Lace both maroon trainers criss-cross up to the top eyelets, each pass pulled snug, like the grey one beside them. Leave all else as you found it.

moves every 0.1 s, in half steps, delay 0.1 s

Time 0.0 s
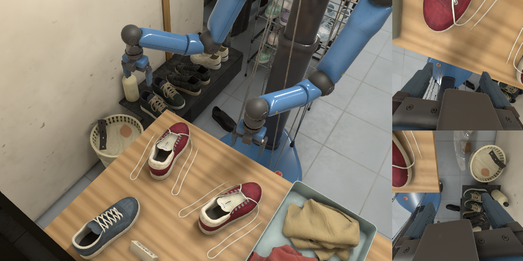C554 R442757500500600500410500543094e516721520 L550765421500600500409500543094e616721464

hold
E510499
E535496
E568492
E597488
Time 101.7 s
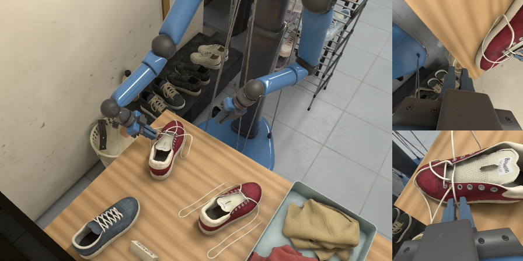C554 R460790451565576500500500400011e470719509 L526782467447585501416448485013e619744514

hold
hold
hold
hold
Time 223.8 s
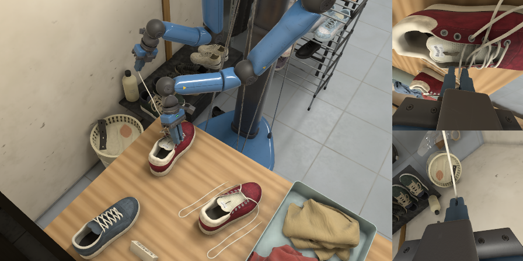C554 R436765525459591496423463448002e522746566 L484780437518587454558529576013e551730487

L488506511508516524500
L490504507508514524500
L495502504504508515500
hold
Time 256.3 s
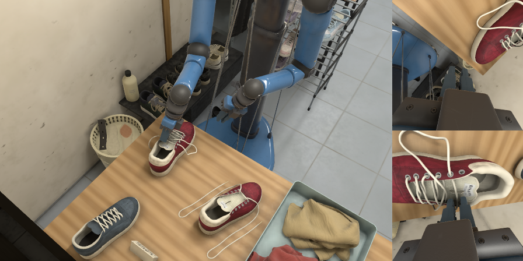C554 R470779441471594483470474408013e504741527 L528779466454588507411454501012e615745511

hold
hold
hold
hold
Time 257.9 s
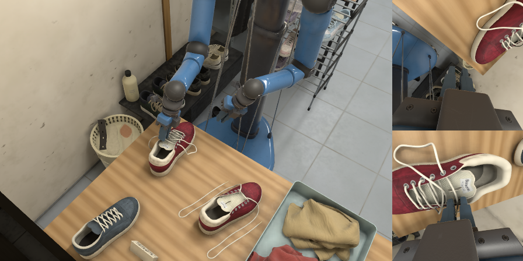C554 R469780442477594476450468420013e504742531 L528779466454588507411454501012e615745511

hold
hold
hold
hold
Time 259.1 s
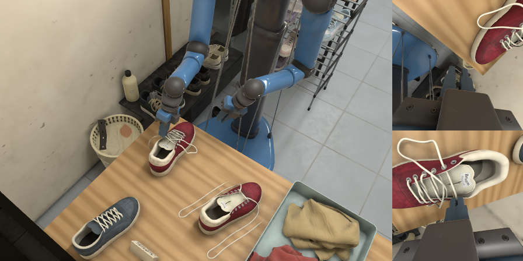C554 R468776444477594476450468420003e503742532 L528779466454588507411454501012e615745511

hold
hold
hold
hold
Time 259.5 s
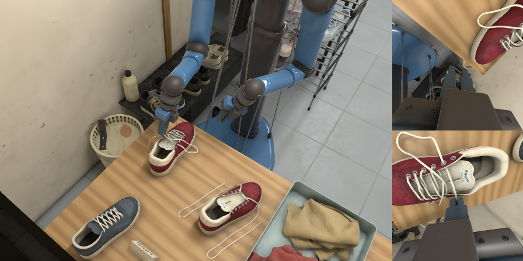C554 R468776445477594476450468420003e503742533 L528779466454588507411454501012e615745511

hold
hold
hold
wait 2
R482480519506502521500
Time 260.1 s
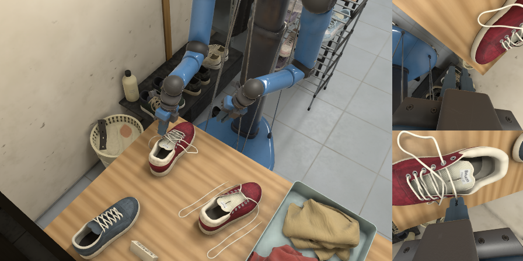C554 R468776445477594476450468420003e503742532 L528779466454588507411454501012e615745511

R461462542510502540500
R448452557513504543500
R438450567512506539500
R429456576506508525500
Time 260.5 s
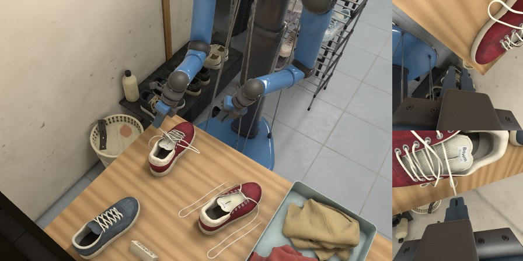C554 R460769453456588482457462418003e505744536 L528779466454588507411454501012e615745511

R426466581503510510500
R423472581500512500500
R425476579498510494500
R432478576495508494500
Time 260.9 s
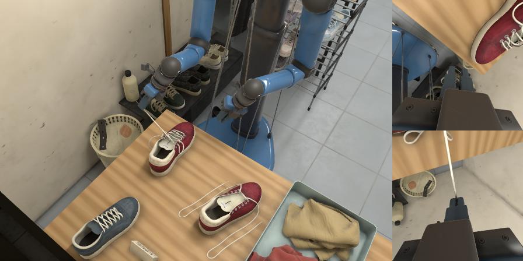C554 R444761470446583488455460420003e505745544 L528779466454588507411453501012e615745511

R441480567496508495500 L499498498502498499500
R453484553498506497500 L490488487502488489500
R462488539498502497500 L477476472499476478500
R469494528 L456464455492464469500
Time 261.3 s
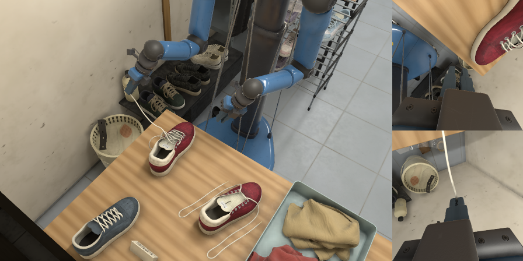C554 R431757485449585488449459424003e502746547 L527778465457590506410457497012e612746509

R474498522499502498500 L439458446485466464500
R484500512 L427466453473502468500
R496500505 L424484469467546472500
R513506510495506496500 L434496485468570477500
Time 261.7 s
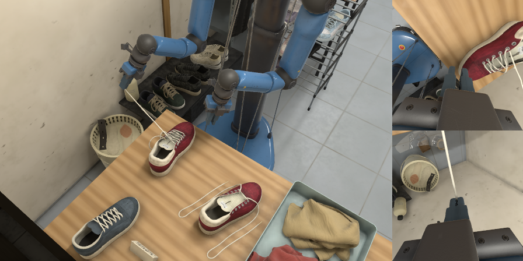C554 R426756489451586488448459425003e501746548 L514770454479597489403478487012e591746495

R530512523490512490500 L443502491472576479500
R546522535484520482500 L450506493474578479500
R555528543482526476500 L451506495476578478500
R558532547481526474500 L448508494476578475500
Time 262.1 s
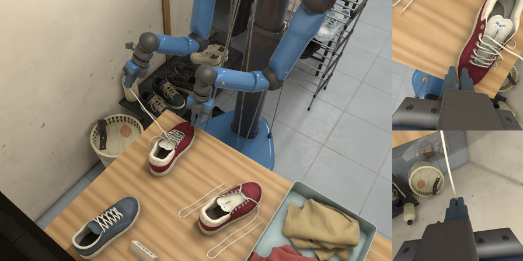C554 R432759494456589485439458433003e505746553 L501771452486596476410498544012e578743492

R553530543483526478500 L446508495477578472500
R540524533488520481500 L448508494478578471500
R526516521493512488500 L450506493478576471500
R512508509496506495500 L450506493477576470500
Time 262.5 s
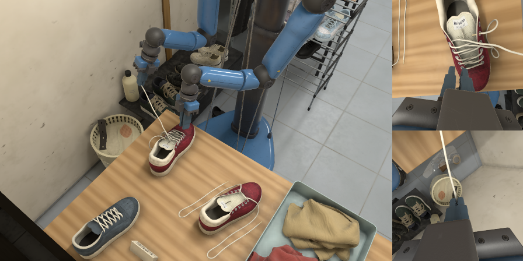C554 R443765503468593481421463451003e514747562 L489773450489594467452524584012e569740491

R504500502499502498500 L451508495477576470500
L451508495479576468500
L452506496479572466500
R500500500 L456504495480564467500
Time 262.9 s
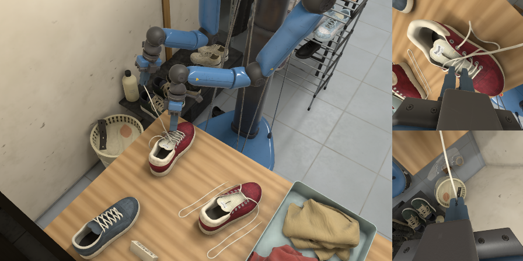C554 R444766504470593480419464454003e515747563 L478774449489590457513544589012e561737492

L465504496482554473500
L475504496488538481500
L486502498494524489500
L494500499496512495500
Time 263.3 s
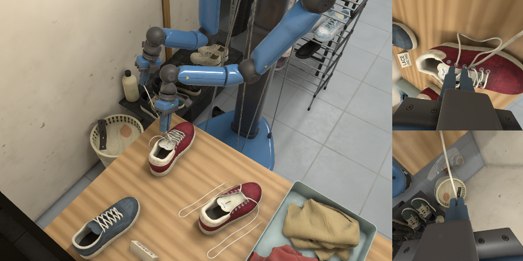C554 R444766504470593480419464454003e515747563 L470776448489586451555547569012e555733492

hold
L500498500
hold
hold
hold
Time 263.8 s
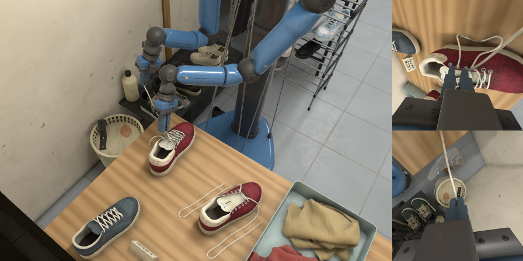C554 R444766504470593480419464454003e515747563 L469776448488586450560546565012e554733492

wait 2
L505498484500496500503
L512498466500494500500
L517496452500492500500
L517498450498492501500
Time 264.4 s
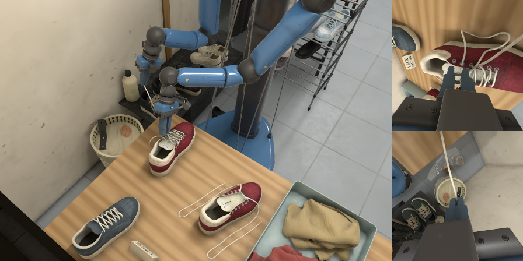C554 R444766504470593480419464454003e515747563 L471775443490586450558546567015e554733491

L508506464498494501500
R500500500 L499516486
L501518504
L509516518
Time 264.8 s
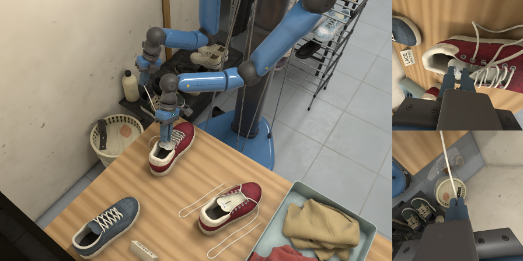C554 R444766504470593481419464454003e515747563 L472778437491585449555547569015e554732488

L512514523
L510512520
L506508511
L502506503
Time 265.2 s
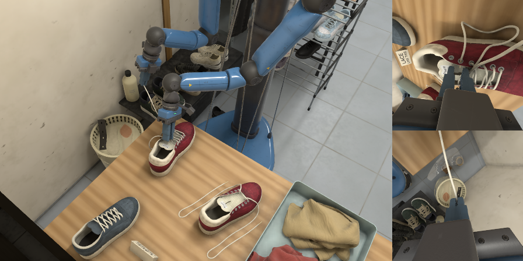C554 R444766504470593480419464454003e515747563 L474780441491585449555547569015e557734490

L499506498
L498508497
L495506496
L495502496500500500485
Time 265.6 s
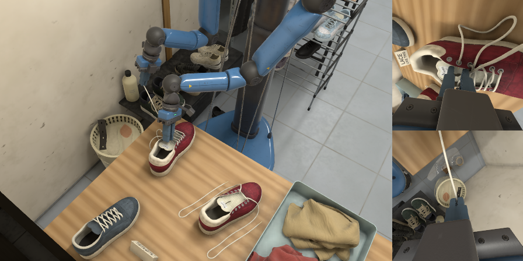C554 R444766504470593480419464454003e515747563 L474782440491585449555547569015e557734490

hold
hold
L500500500
hold
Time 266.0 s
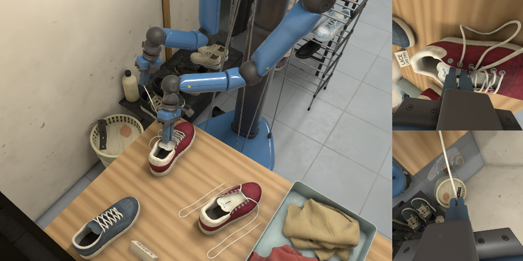C554 R444766504470593480419464454003e515747563 L473782440491585449555547569004e556734490

hold
hold
L502500499
L502500496
